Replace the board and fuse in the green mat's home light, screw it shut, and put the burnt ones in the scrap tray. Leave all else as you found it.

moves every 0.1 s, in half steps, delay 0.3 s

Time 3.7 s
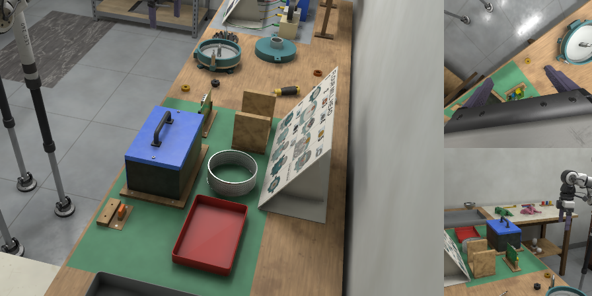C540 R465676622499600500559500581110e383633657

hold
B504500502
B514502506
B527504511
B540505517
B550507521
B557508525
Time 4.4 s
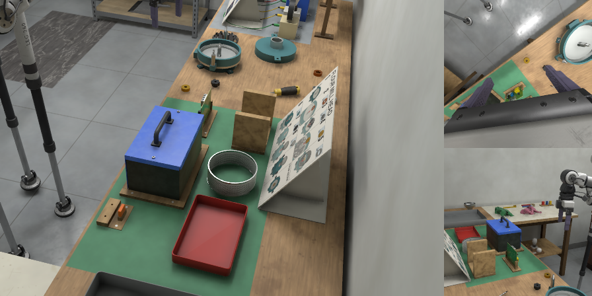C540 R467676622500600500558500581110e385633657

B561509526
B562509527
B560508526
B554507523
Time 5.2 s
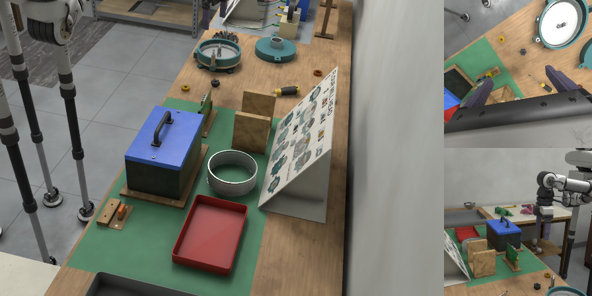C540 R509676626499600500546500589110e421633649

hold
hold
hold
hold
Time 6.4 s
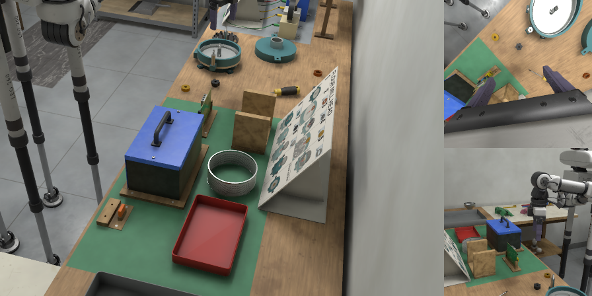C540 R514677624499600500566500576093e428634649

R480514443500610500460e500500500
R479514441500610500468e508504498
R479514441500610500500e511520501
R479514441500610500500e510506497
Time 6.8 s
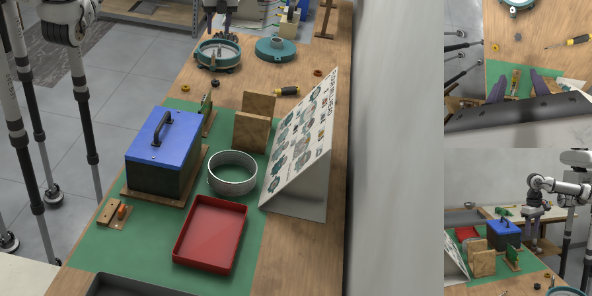C540 R509680612500600501600500507042e429637650

R479514441500610500500e507496496
R479512441500610500500e517506493
R481514441500610500500
R480514443500610500500
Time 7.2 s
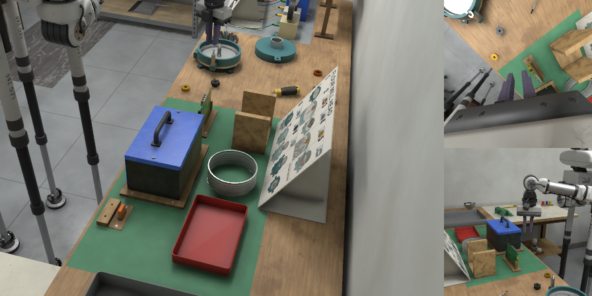C540 R505683600500600501573500431017e430639650

R479514441500612500500e521508492
R479514441500612500500e520494488
R479514441501610502500
R480514443501610502500
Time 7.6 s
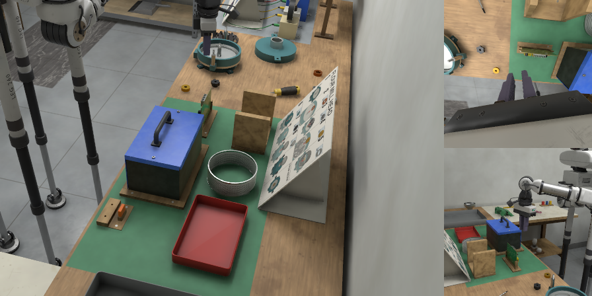C540 R500686587501600500499500400017e434642648

R480514443500610500500
R479512441500610500500
R479512441500610500500e531498479
R479514441500610500500e529488477
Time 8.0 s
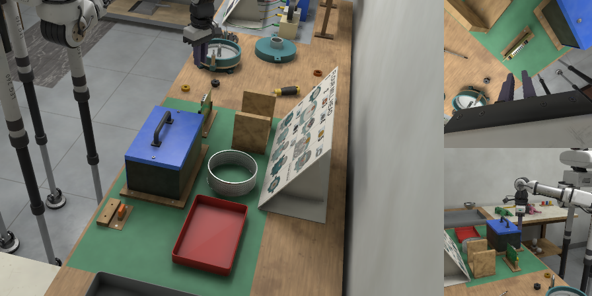C540 R496689575500600500425500433017e440643646

R480514443500610500500
R480514443501610502500
R479514441501610502500
R479514441500612500500
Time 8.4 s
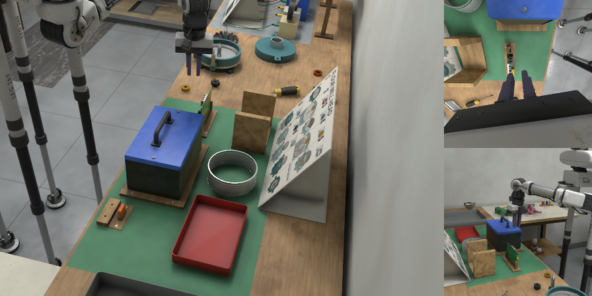C540 R491691562501600500400501509017e447645642

R479512441500612500500e537506469
R480512443500610500500e532486466
R480514445500604500500e533496463
R481512449500596500500
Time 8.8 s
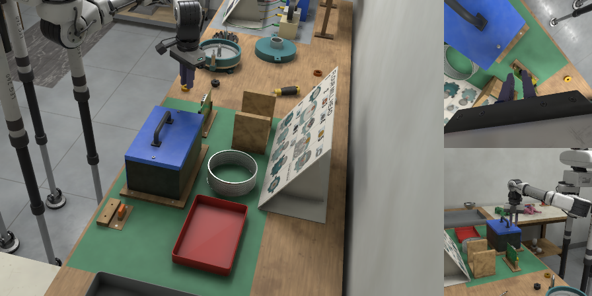C540 R487694550500600500440500580017e456650635

R486508458500578500500
R490506472500554500500
R494504487500528500500
R499502496
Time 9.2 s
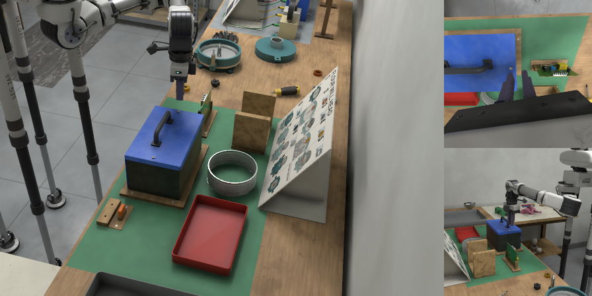C540 R483697538500600500510500599017e464650627

hold
hold
hold
hold
hold
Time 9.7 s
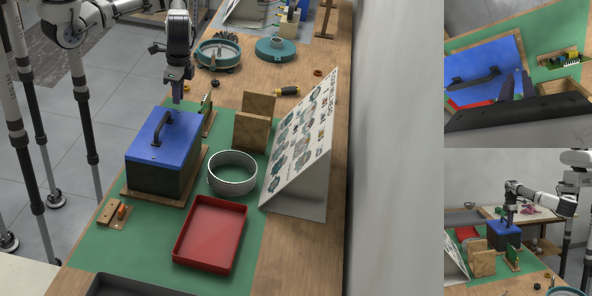C540 R482698535500600500528500596017e466651624

R499522498498502501500
R501542498
R501544498
R499532498
R499520498
R500514500
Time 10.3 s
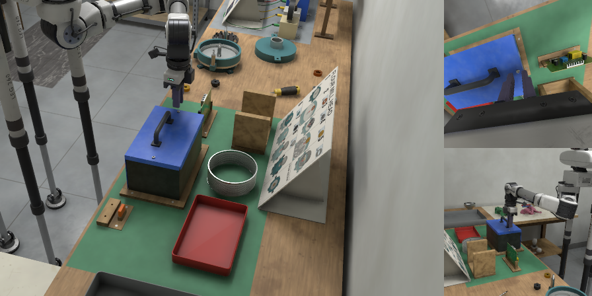C540 R482702535500600500529500596017e466654624

hold
R500502500
hold
hold
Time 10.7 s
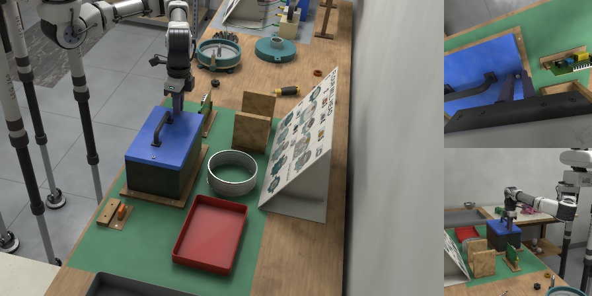C540 R482707535500600500529500596017e466656624

hold
R500502500
R500504500
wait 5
R500502500
R500498500500500500483
hold
hold
hold
R500500500500492500500
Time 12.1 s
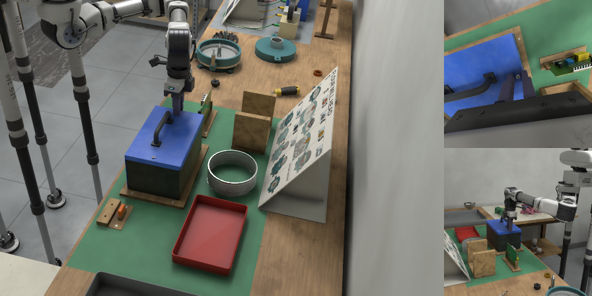C540 R482707535500600500529500596016e466656624

R500500500500450500500
R500500500500404500500
R500500500500384500500
R501500502501380502500
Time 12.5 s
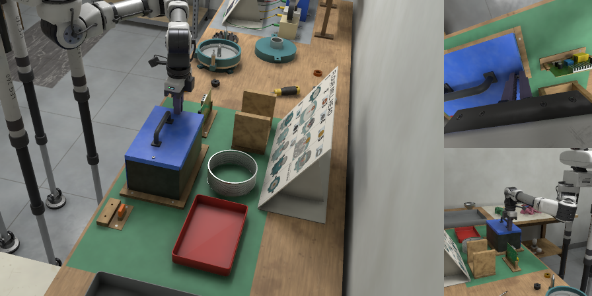C540 R482707535500600500523500597008e466656624

R501500502501380502500e499492502
R501500502500380500500
R501500502500380500500
R501500502500378500500
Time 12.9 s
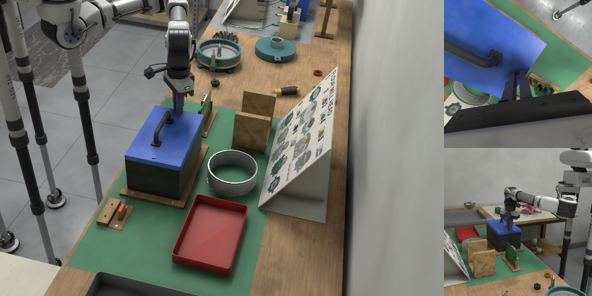C540 R482707535500600500441500581008e466653624

R499500502501378502500
R499500502501380502500
R499500502501380502500
R499500502501380502500
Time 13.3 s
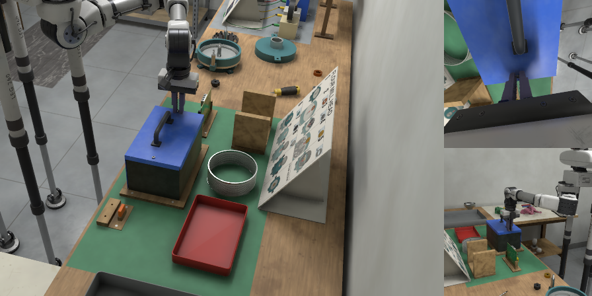C540 R482707535500600499400500505008e466650624

R499500502501378502500e497480497
R499500502501378502500
R498500501501380502500
R498500501501380502500
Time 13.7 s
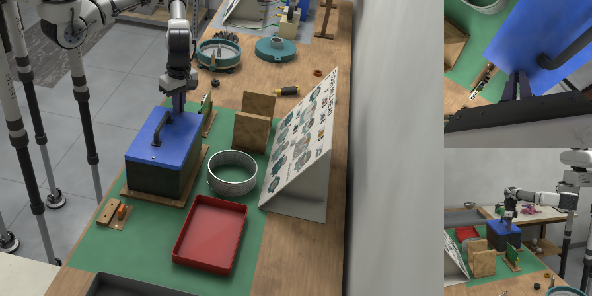C540 R482707535500600499434499425008e465645624

R498500501501380502500e495476497
R498500501501380502500
R498500501501380502500
R498500501500388500500
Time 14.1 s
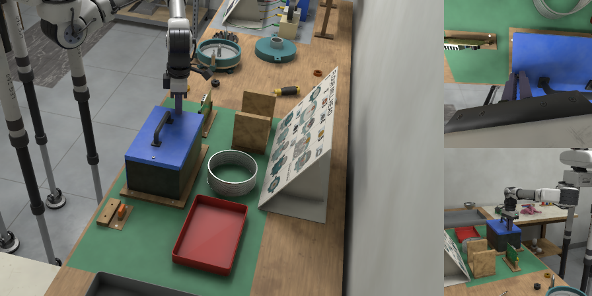C540 R482707535500600499517499402008e464639624

R498500501500428500500e497486497
hold
R498500499501496502500
hold
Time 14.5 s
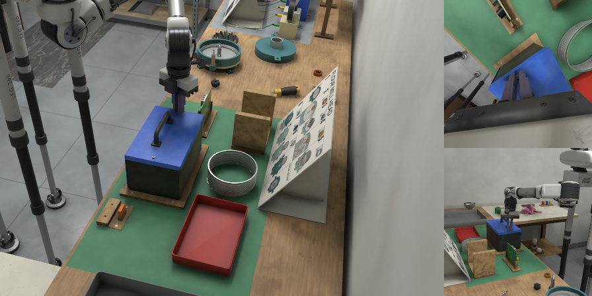C540 R482707535501600499584499446008e462633623

R498500499500500500510
R498500501500502500509
hold
hold
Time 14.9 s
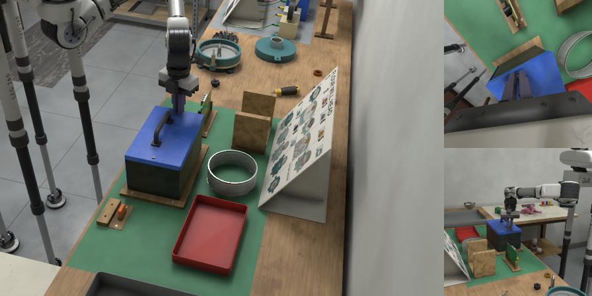C540 R482707535500600500587500451008e463633623

hold
hold
R502500499500508500500
R500500500500546500500
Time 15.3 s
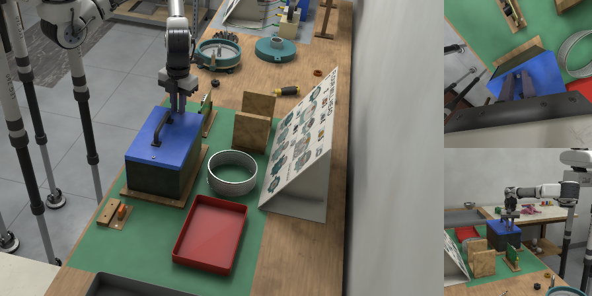C540 R482707535500600500587500450017e463633623

R500500500500590500500
R500500500500612500500
R502498499500616500500
R500500500500616500500
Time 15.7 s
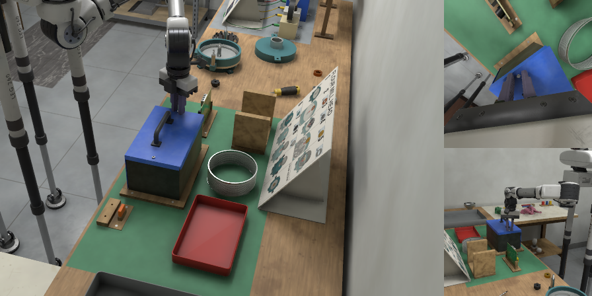C540 R482707535500600500573500432017e463634623

R500500500499616498500
R500500500499614498500
R500500500500614500500e506530500
R500500500502616499500
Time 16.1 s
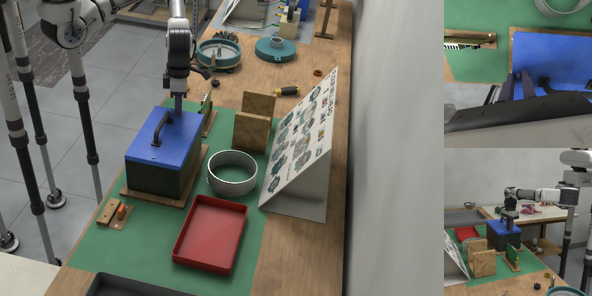C540 R482707535499600500496500400017e464639624

R500500500499616498500
R500500500499616498500
R500500500500616500500
R500500500502614499500
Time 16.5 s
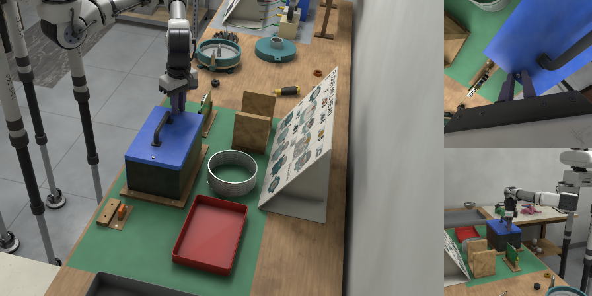C540 R482707535500600500422500438017e465645624

R500500500500614500500
R500500500500616500500
R500500500500616500500
R499500498500616500500
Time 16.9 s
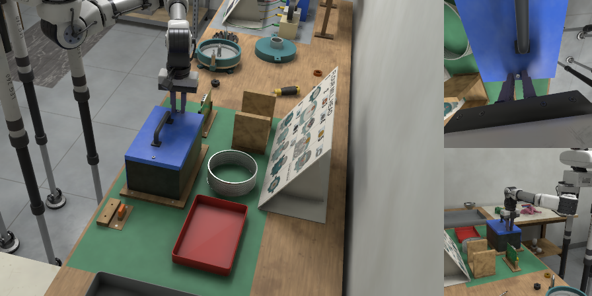C540 R482707535500600500402500518017e465649624

R500500500499616498500
R500500500499614498500
R500502500502614499500
R500502500502616499500e504522499
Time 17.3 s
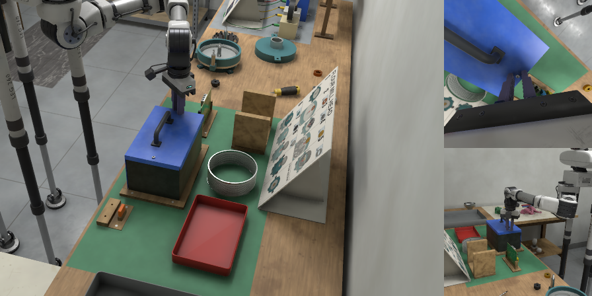C540 R482707535500600500450500587017e466653624

R500502500500616500500
R500500500500616500500
R500500500499608498500
R500500500499568498500
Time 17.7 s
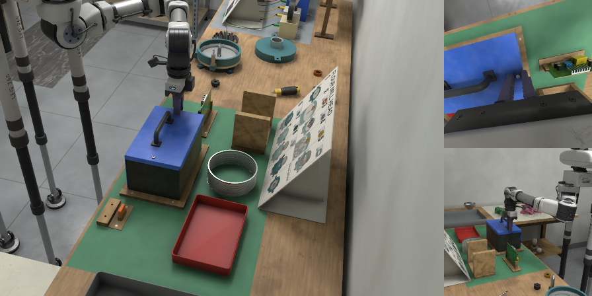C540 R482707535500600500533500594017e466656624

hold
hold
hold
R500500500500500500483
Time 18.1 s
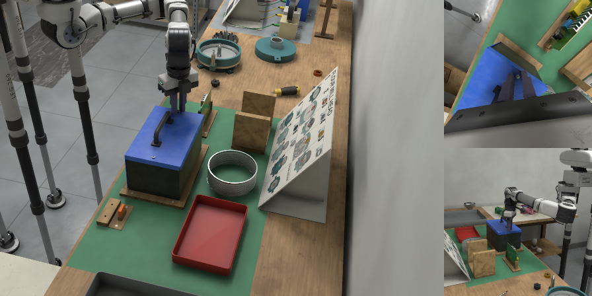C540 R482707535500600499582500557017e466659624

hold
hold
hold
hold
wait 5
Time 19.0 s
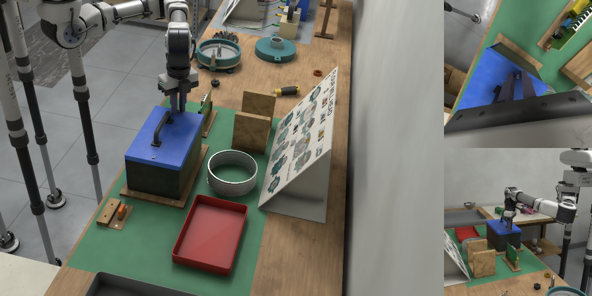C540 R482707535500600499582500557010e466659624

R500500500500474500500
R500500500501426502500
R500500500501392502500
R500500500500382500500
R500500500500380500500
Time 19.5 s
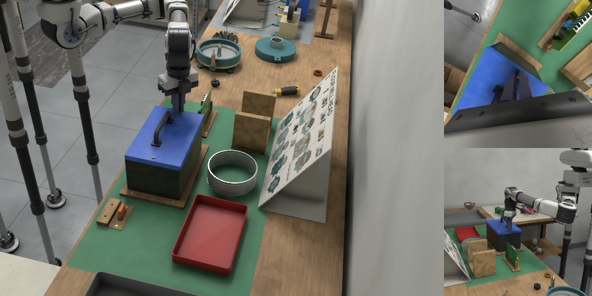C540 R482707535500600499578500563008e466658624

R500500500500380500500e499492502
R500500500501380502500
R501500502501380502500
R501500502500378500500
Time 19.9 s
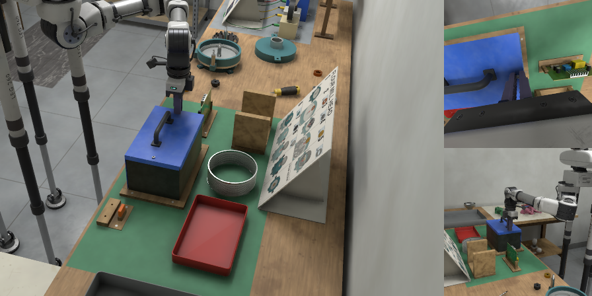C540 R482707535500600500505500600008e466655624

R501500502500378500500
R501500502500380500500
R501500502500380500500e498488501
R499500502500380500500
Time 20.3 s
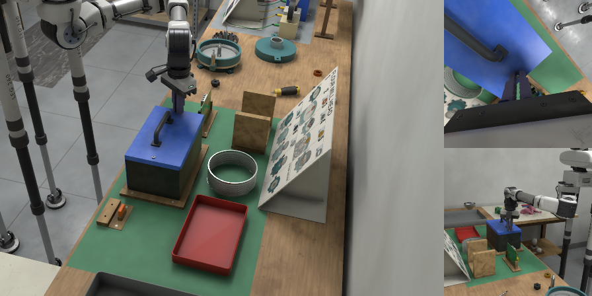C540 R482707535500600500425500566008e466652624

R499500502501380502500
R499500502501380502500
R499500502501380502500
R499500502501380502500
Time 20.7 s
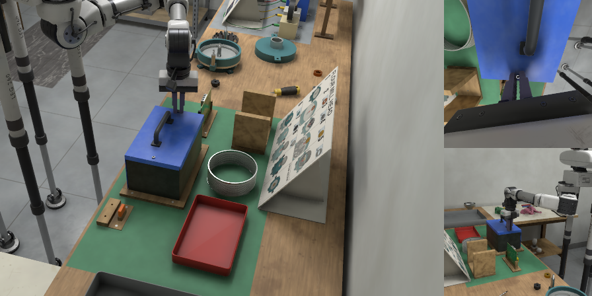C540 R482707535500600499402500483008e466649624

R499500502501380502500
R498500501501380502500e496480499
R496500501500380500500
R498500501500380500500
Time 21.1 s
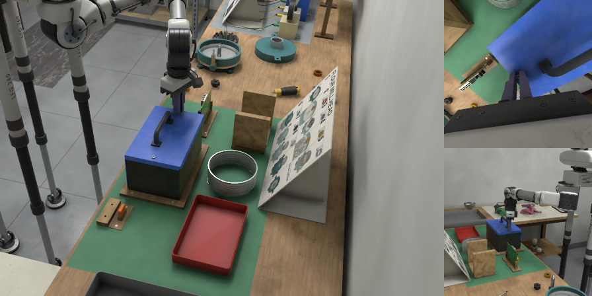C540 R482707535500600499452499412008e465643624

R498500501501380502500
R498500501501380502500e496474495
R498500501501380502500
R498500499501406502500
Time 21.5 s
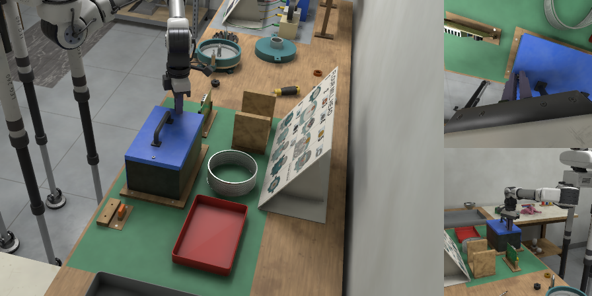C540 R482707535501600499538499408008e463638624

R498500499500454500500
R498500499500488500500
hold
hold
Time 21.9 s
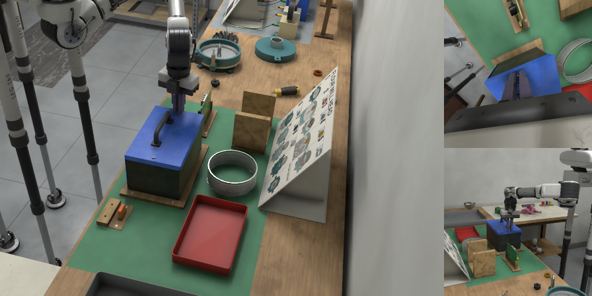C540 R482707535500600500594500465008e463632622

R498500499498500501510
hold
hold
hold
hold
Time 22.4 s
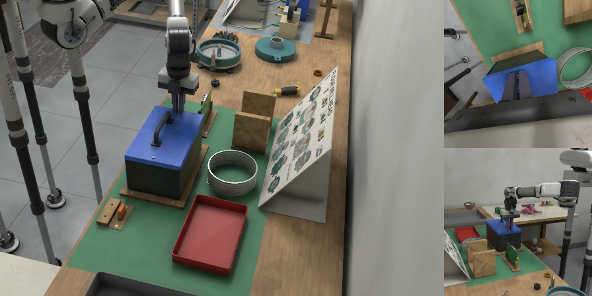C540 R482707535500600500596500471008e462631622

hold
R502500501500528500500
R502500501500576500500
R500500500500608500500
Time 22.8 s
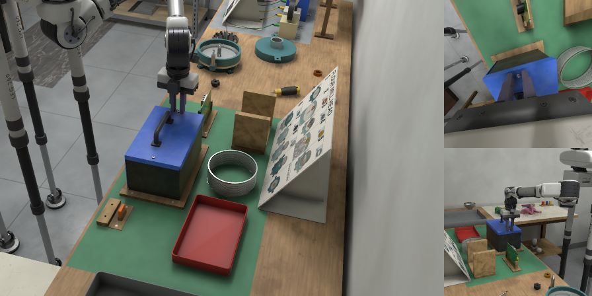C540 R482707535500600500596500471018e462632622

R500500500502618499500
R499500498499620498500e507534504
R500500500499622498500
R501500502500620500500
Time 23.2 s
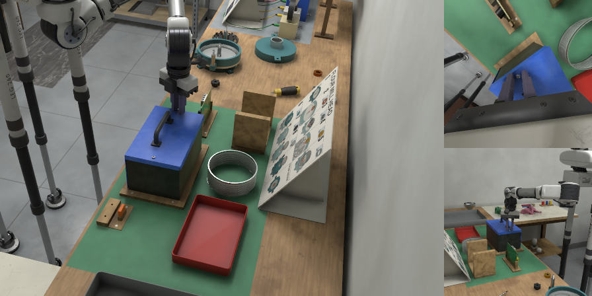C540 R482707535500600499572500431018e463635623

R500500500500620500500
R500500500500620500500
R500500500499620498500
R500500500499620498500
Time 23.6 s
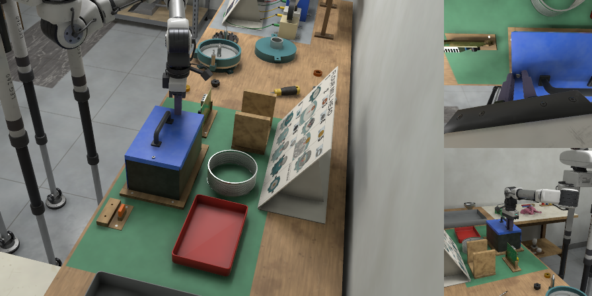C540 R482707535500600499491499400018e464641624

R500500500501620498500
R500500500502620499500e506524498
R500500500500622500500
R500500500500622500500
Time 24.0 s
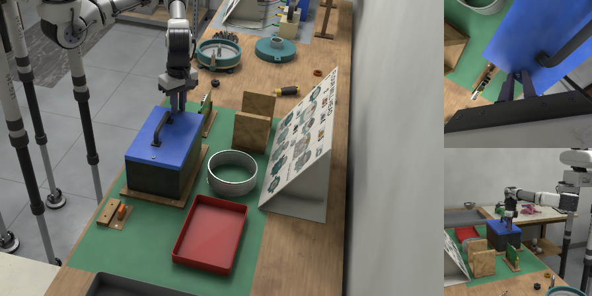C540 R482707535500600499417499445018e465646625

R500500500500620500500
R499500498500620500500
R500500500499620498500
R500500500499620498500
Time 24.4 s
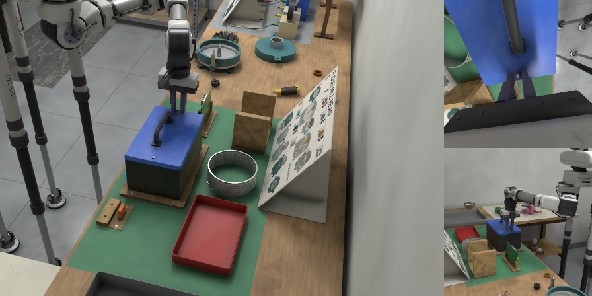C540 R482707535500600500405500531018e466651625

R500500500502620499500
R500502500502620499500
R500502500500620500500
R500502500500620500500
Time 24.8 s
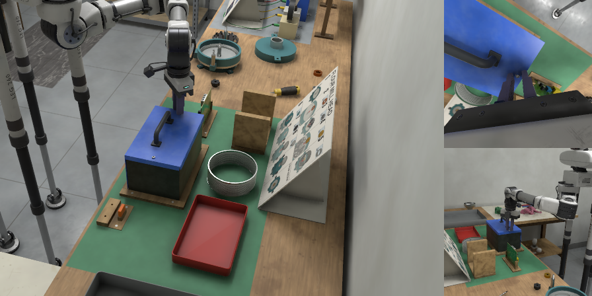C540 R482707535500600499465501594018e466654625

R500502500499620498500
R500500500499594498500
R500500500500546500500
R500500500
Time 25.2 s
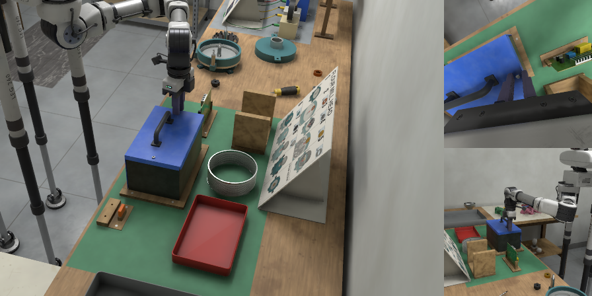C540 R482707535499600500551501586018e466657624

Re501506498
hold
hold
R500500500500500500483
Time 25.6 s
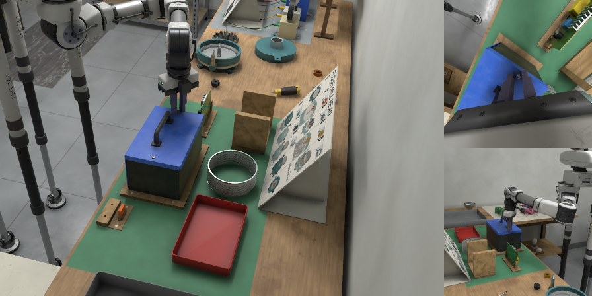C540 R482707535499600499582501557018e467658624

hold
hold
hold
hold
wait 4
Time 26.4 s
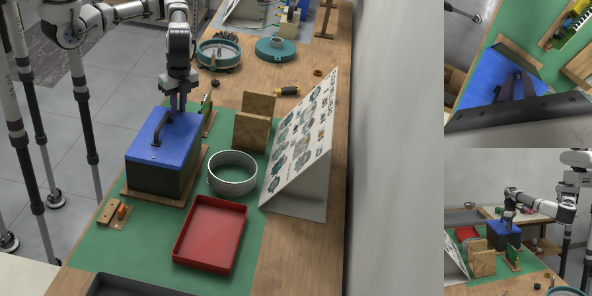C540 R482707535499600499582501557018e467659624

hold
R500500500500474500500
R500500500500426500500
R500500500500392500500
R500500500500382500500
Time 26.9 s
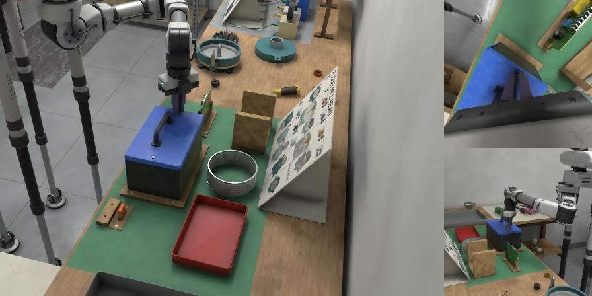C540 R482707535499600499582501557008e467659624

R500500500501380502500e500492500
R500500500501380502500
R500500500500380500500
R500500500500380500500
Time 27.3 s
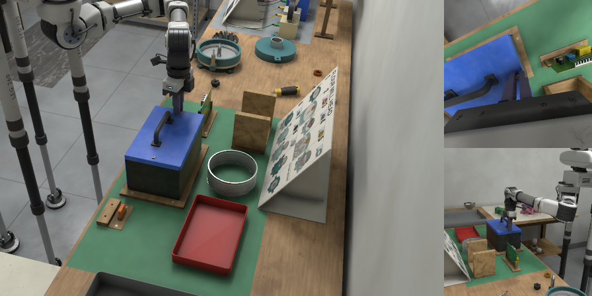C540 R482707535500600499527500596008e466656624

R501500502500380500500
R501500502501380502500
R501500502501378502500e498486501
R501500502500378500500
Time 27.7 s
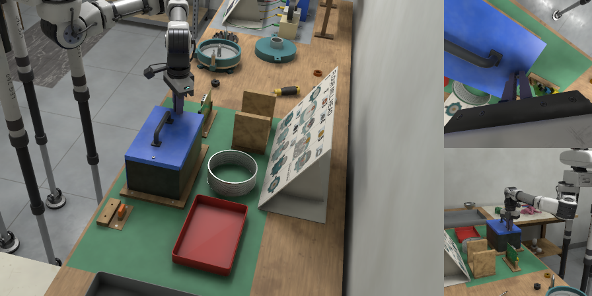C540 R482707535500600500442500581008e466653624

R499500502500380500500
R499500502500380500500
R499500502501380502500e498484499
R499500502501380502500
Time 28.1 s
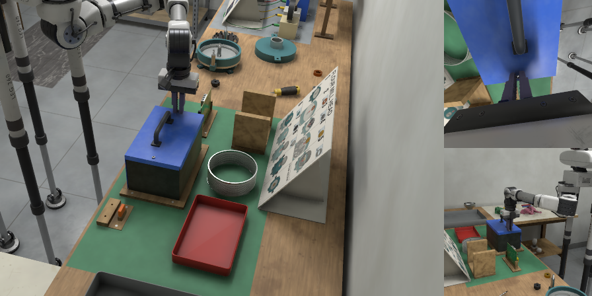C540 R482707535500600500400500505008e466650624

R499500502501380502500
R498500501501380502500
R498500501501380502500e497476497
R498500501501380502500
